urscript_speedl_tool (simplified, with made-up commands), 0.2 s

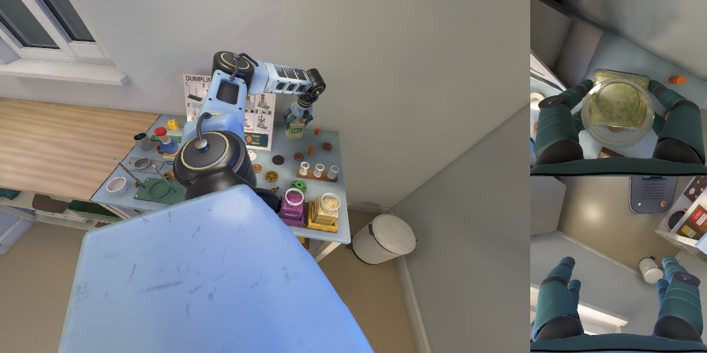R 390 217 -283, 0 100 0, -36 0 93, 112, tips 19 -66 131, 19 66 131, -19 66 131, -19 -66 131. L 136 503 669, -10 94 33, 96 0 28, 68, tips 19 44 131, 19 -40 131, -19 -45 131, -19 40 131. Base. Head 69 54. Camera 631, 0 81 59, 100 0 0

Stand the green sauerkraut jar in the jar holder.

right: speedl(in_tool([0.000, 0.000, 0.000, 0.00, 0.00, 0.00]), a=5)
right: rq_move(0)
right: set_thumb([0.000, 0.000, 0.000])
right: set_index([0.000, 0.000, 0.000])
right: set_middle([0.000, 0.000, 0.000])
right: set_ring([0.000, 0.000, 0.000])
left: speedl(in_tool([-0.070, -0.077, -0.043, 0.34, -0.01, -0.81]), a=5)
left: rq_move(133)
left: set_thumb([0.000, 0.000, 0.000])
left: set_index([0.000, 0.000, 0.000])
left: set_middle([0.000, 0.000, 0.000])
left: set_ring([0.000, 0.000, 0.000])
set_base([0.000, 0.000, 0.00])
set_head([0.00, 0.00])
